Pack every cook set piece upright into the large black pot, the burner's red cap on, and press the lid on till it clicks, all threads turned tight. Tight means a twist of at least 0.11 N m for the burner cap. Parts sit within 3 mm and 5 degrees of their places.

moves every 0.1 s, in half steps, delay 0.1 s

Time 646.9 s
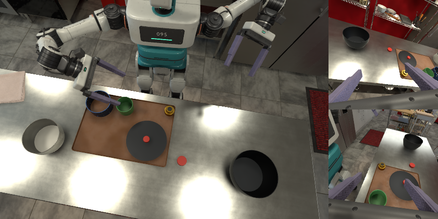C568 R461672342576564493494496400128e376669400 L582662360466562429410458507128e627653472

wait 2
L504498495
L509494488499500503500e511506487
L512492481498500504500e517514478
L520488474497500507500e521518473
L524488467497500507500e523516465
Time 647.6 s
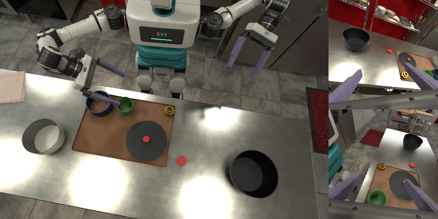C568 R461672342576564493494496400128e376669400 L585660356464559428411455507128e630655468

L528490458497498507500e525516457
L532490448496498509500e528522449
L534494440497498511500e529526439
L535502430501496509500e528524430
L533508422502496508500e524520420
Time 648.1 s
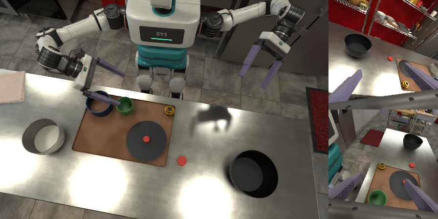C568 R461672342576564493494496400128e376669401 L593658343460555427415448507128e636660456

L530516414504496507500e521524411
L526524407505496504500e515522405
L518534401508496502500e509518402
L508542397510494501500
L498548396512494497500
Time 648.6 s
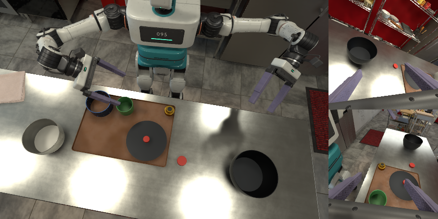C568 R461672342576564493494496400128e376669400 L600665318459558429418443502128e641666430

L491552396513496495500
L483556398513496490500
L477558404514494485500
L473552409513494483500
Re499500498 L471548417511494479500e457460423
